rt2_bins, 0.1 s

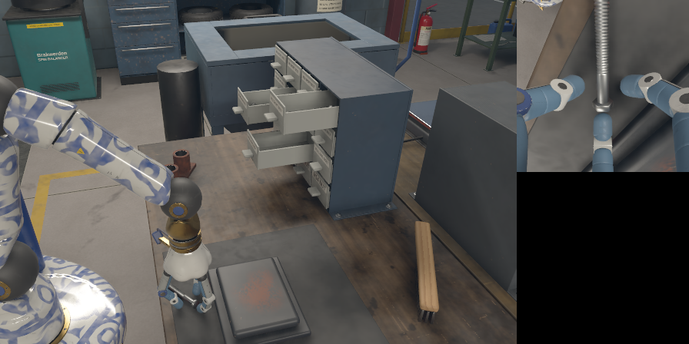R 376 126 18, 0 1 -100, 81 59 1, 36, tips 0 -26 146, 23 13 147, -22 13 147. Camera 706 -448 729, -27 81 -53, 95 31 0

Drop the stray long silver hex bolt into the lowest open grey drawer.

0 128 128 127 128 128 128 189 128 128 128 128 128 128 128 128 128
